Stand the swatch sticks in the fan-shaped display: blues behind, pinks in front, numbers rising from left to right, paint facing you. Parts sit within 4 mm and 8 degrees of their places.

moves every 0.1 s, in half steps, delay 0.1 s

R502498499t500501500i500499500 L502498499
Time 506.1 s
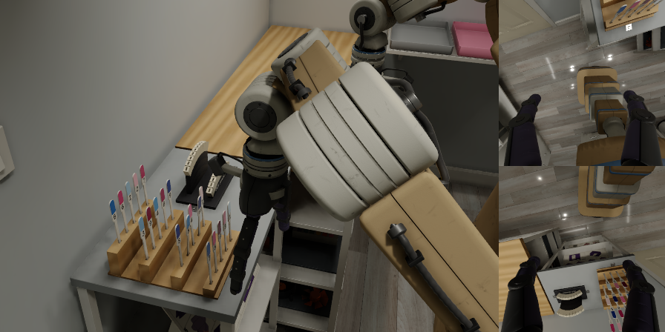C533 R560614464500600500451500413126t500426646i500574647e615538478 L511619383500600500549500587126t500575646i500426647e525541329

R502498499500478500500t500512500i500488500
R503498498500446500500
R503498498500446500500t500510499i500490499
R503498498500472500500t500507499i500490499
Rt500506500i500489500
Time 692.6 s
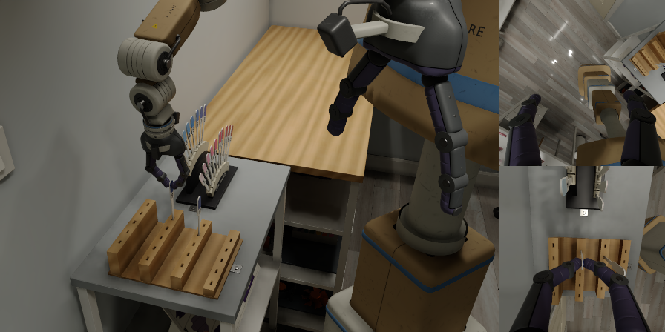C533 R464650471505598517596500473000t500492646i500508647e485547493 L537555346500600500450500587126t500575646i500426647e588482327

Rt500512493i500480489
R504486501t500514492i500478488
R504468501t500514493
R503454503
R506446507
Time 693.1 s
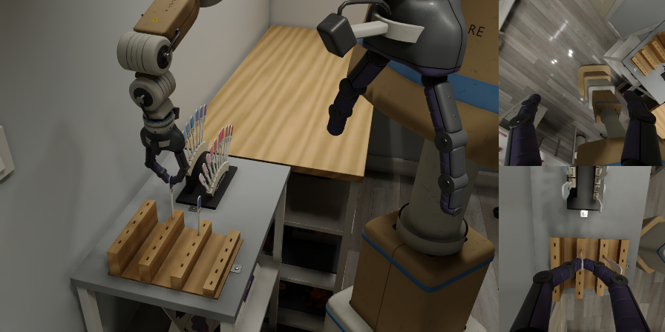C533 R464646471505598517596500473000t500494645i500507646e485546495 L537555346500600500450500587126t500575646i500426647e588482327

R513448523498500501500
R521460554494500502500
R528470579490500501500
R533478597488500501500
R535482604484500502500
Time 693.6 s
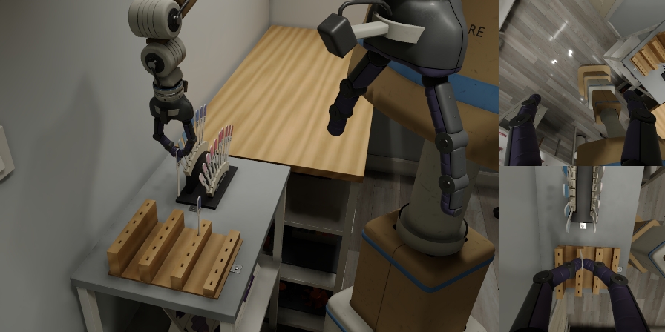C533 R469636487503599510596500473000t500494645i500507646e489537519 L537555346500600500450500587126t500575646i500426647e588482327

R537484604482500503500
R537484604482500503500
R536484602482500503500
R534484603480500503500
R533486607480500503500
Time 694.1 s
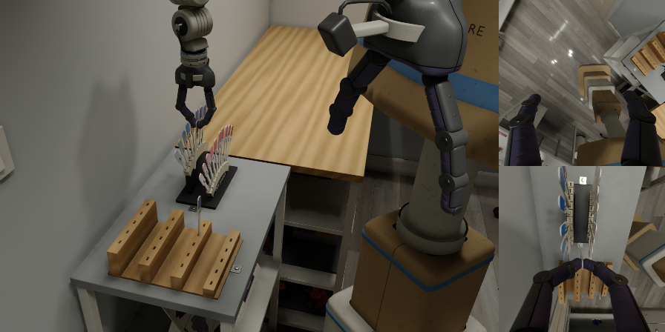C533 R477633512500600495596498474000t500494645i500507646e508535544 L537555346500600500451500587126t500575646i500426647e588482327

R531488606482500503500e590498550
R530490608482500503500
R524492603484500502500
R522494604486498504500
R517498591490498503500
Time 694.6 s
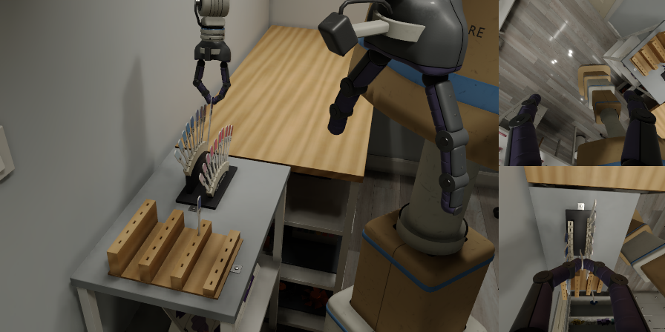C533 R484631542497597477597497474000t500494645i500507646e533532558 L537555346500600500450500587126t500575646i500426647e588483327

R507506573496500501500
R500514546
R497520518
R498516501
hold
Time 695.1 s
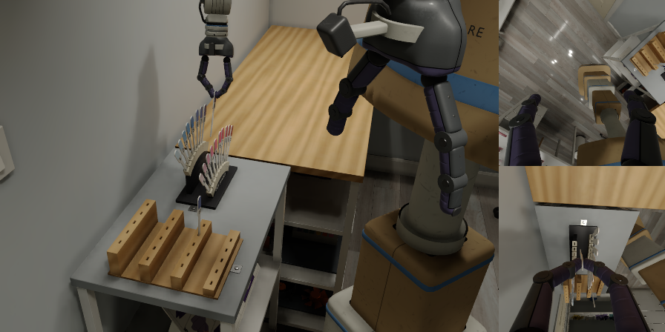C533 R484635553497597475597496475000t500494645i500507646e529533557 L537555346500600500450500587126t500575646i500426647e588483327

hold
hold
R492500500
R480502501
R482502501
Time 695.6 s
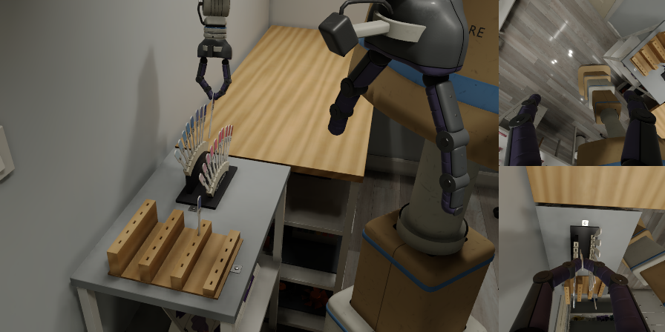C533 R482635553497597475597496475000t500494645i500507646e527533556 L537555346500600500450500587126t500575646i500426647e588483327

R490502501
R498504499
R501504496
R503502495
R503504495
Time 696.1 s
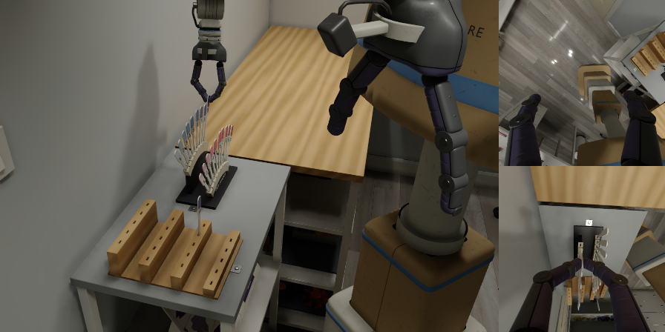C533 R480637553497597475597496475000t500494645i500507646e524534555 L537555346500600500451500587126t500575646i500426647e588483327

R503506495
R503506495
R503502495
hold
hold
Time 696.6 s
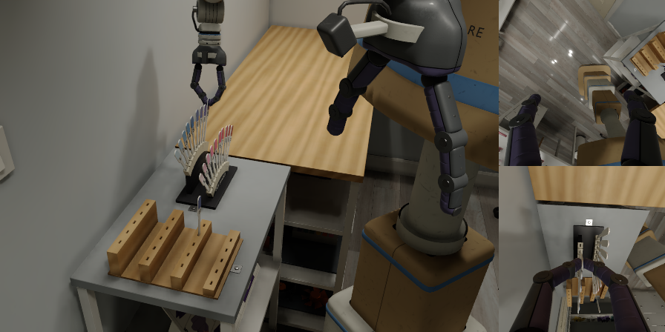C533 R480639552497597475597496475000t500494645i500507646e523534554 L537555346500600500450500587126t500575646i500426647e588483327

hold
R501506496
R500514492
R499516490
R502512491t500510495i500483492
Rt500503499i500494498
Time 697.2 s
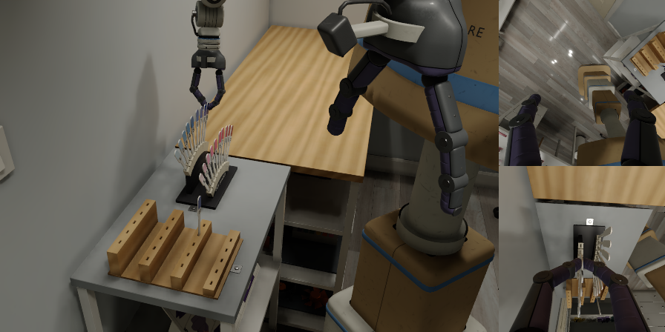C533 R479643551497597475597496475000t500494645i500507646e521535553 L537555346500600500450500587126t500575646i500426647e588483327

Rt500499500i500501500
Rt500497500i500503500
Rt500495500i500505500
hold
Rt500497500
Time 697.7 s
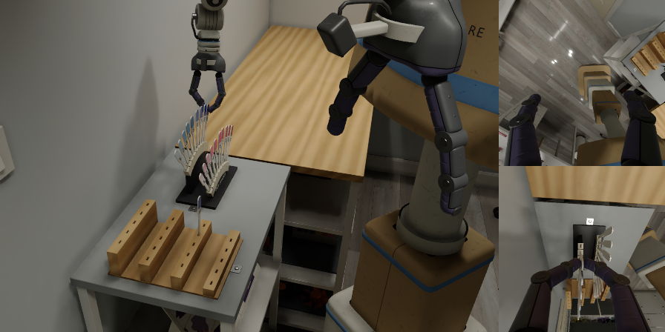C533 R479643550497597475597496475003t500490645i500510646e521535553 L537555346500600500450500587126t500575646i500426647e588483327

Rt500498500i500502500
R504492501t500495501i500505501
R504476507t500495501
R507458511
R512448492502500499500i500502500
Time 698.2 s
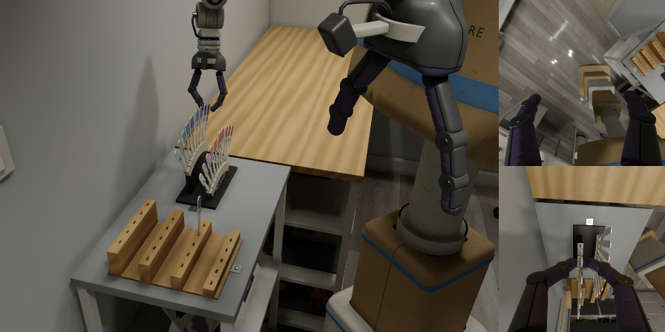C533 R479641551497597475597497475015t500484646i500516647e522535554 L537555346500600500450500587126t500575646i500426647e588483327

R515448463504500499500t500499500
R515456427510500497500
R514468401514500496500
R509486390515500496500
R503502383518500497500
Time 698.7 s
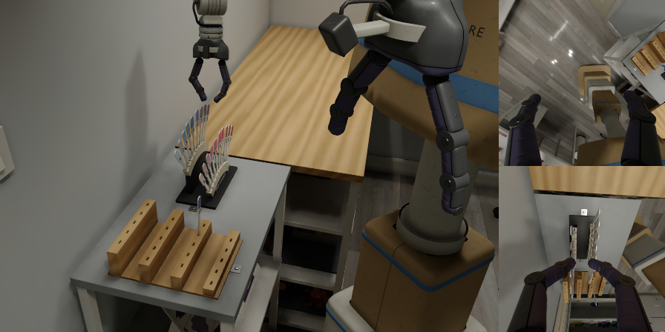C533 R482630536498599483596497474019t500482646i500518647e528532556 L537555346500600500450500587126t500575646i500426647e588483327

R501512382520500497500
R499516384519500495500
R500518386519500495500
R500520388522500496500e389518398
R500520386520500497500e393520376
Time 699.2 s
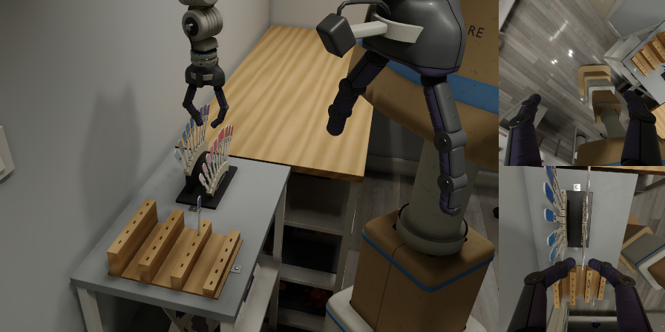C533 R482634508502600500596498474019t500482646i500518647e508536544 L537555346500600500451500587126t500575646i500426647e588483327

R497518385520502497500e410524367
R498520387517502495500e428526358
R498522388515500496500e445516351
R499526392512500499500e464520354
R498530401508500500500
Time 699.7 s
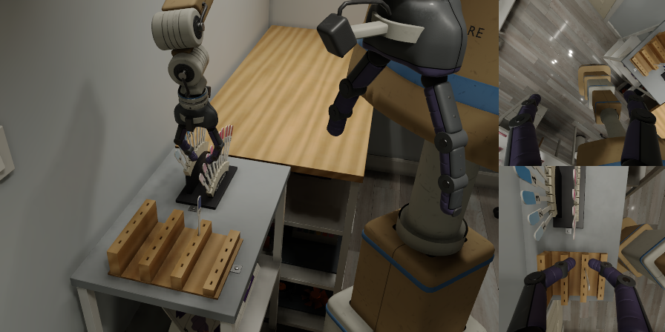C533 R480641478506598518596499473019t500482646i500518647e486541508 L537555346500600500451500587126t500575646i500426647e588483327

R501538427
R502542456
R503540481
R503534495
R502520499
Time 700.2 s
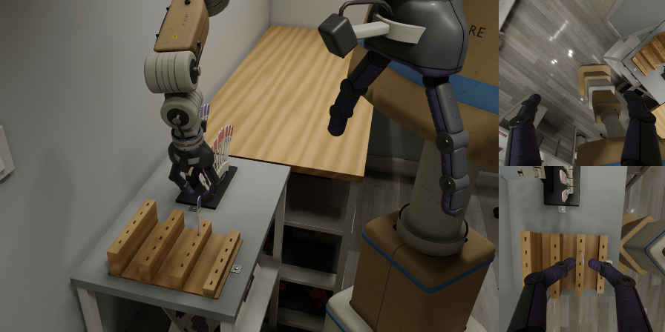C533 R480651462506597522596500473019t500482646i500518647e485549487 L537555346500600500450500587126t500575646i500426647e588482327

hold
hold
R502496501
hold
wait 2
R502498501
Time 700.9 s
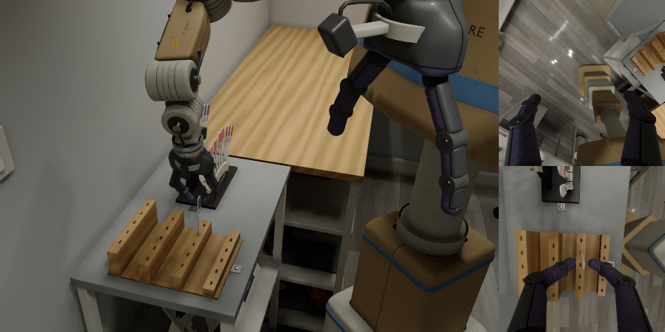C533 R480654462506598521596500473019t500482646i500518647e486551486 L537555346500600500450500587126t500575646i500426647e588482327

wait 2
R502496501
hold
Rt500505500i500495500
hold
Rt500505500i500495500
Rt500505500i500495500
Rt500505500i500495500
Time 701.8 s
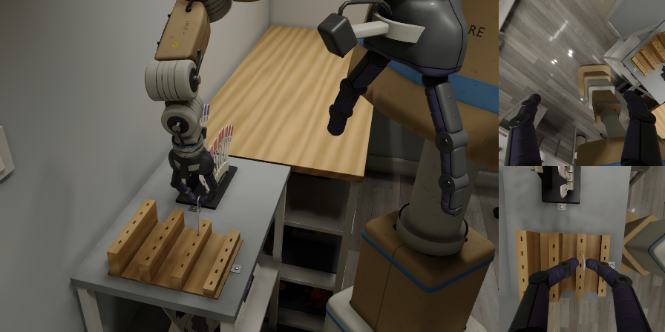C533 R479654462506598521596500473007t500488646i500512647e486551486 L537555346500600500450500587126t500575646i500426647e588482327

Rt500505500i500495500
Rt500505500i500494500
Rt500502499i500496498
Rt500507496i500487494
Rt500513492i500480488
R502486499t500515492i500478488
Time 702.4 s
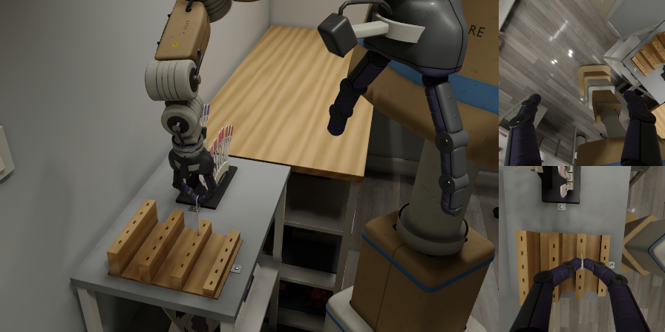C533 R479654462506598521596500473000t500493646i500507646e486551486 L537555346500600500450500587126t500575646i500426647e588482327

R502468499i500478488
R503452503502500499500
R503444510
R498444530498500501500e490448532
R492452562494500502500
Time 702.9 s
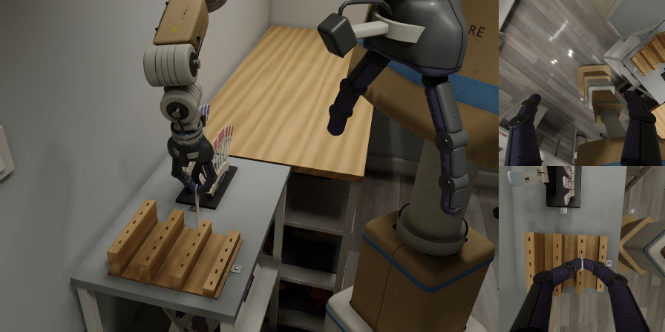C533 R479646463506597522596500473000t500494645i500507646e484546489 L537555346500600500450500587126t500575646i500426647e588482327

R489462590490500501500
R487470605484500502500
R490476608482500503500
R495480611482500503500
R503482609481500505500
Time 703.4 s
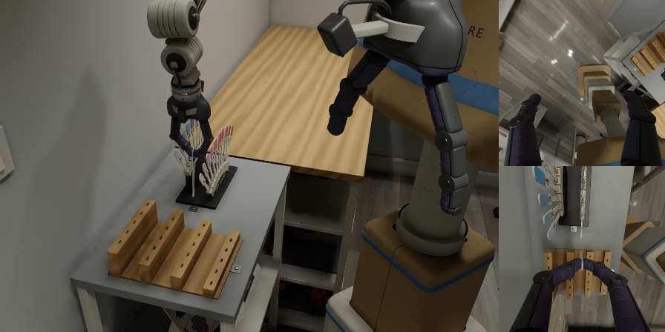C533 R476637486504599510596499473000t500494645i500507646e489536519 L537555346500600500450500587126t500575646i500426647e588483327

R515482608479500506500
R524484612478500504500
R530486608478500504500
R530490608479500506500
R528492610479498506500
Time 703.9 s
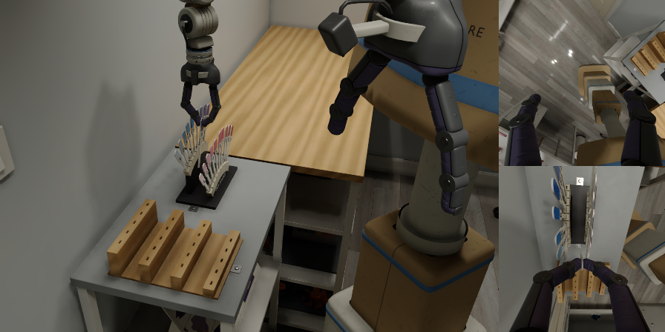C533 R480633517499599488596498474000t500494645i500507646e522534553 L537555346500600500450500587126t500575646i500426647e588483327

R526496609481498505500
R524500612483500505500
R521502608485500504500
R521504606486500504500e507504502
R516508595490500503500
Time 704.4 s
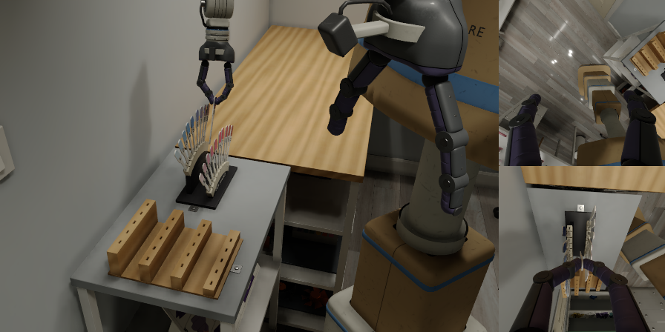C533 R485633544496596472597497475000t500494645i500507646e534533558 L537555346500600500450500587126t500575646i500426647e588483327

R507514573
R500518546500500500500
R494520514
R495516497
R501506496
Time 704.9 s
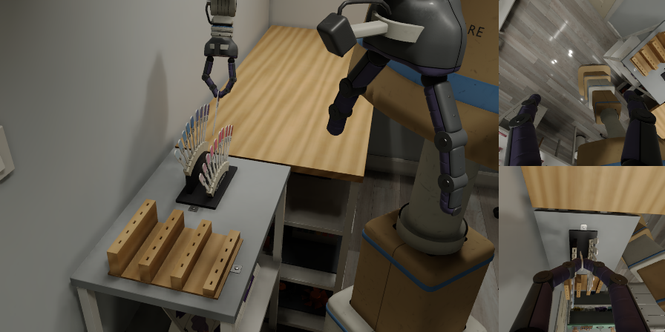C533 R486638560495594468597497475000t500494645i500507646e528535556 L537555346500600500450500587126t500575646i500426647e588483327

hold
hold
hold
hold
hold
R503496495
